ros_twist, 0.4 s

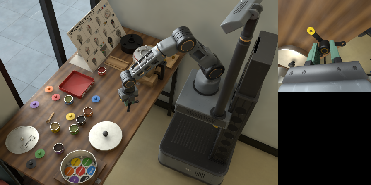R 413 322 86, 0 0 -100, -64 -77 0, 28. Base. Camera -59 1211 1420, 26 -57 -78, -91 -42 0

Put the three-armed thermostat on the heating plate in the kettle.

twist: {linear: {x: 0.011, y: -0.100, z: 0.214}, angular: {x: 0.00, y: 0.01, z: 0.08}}
gripper: {position: 0.000}
cmd_vel: {linear: {x: 0.000, y: 0.000}, angular: {z: 0.000}}
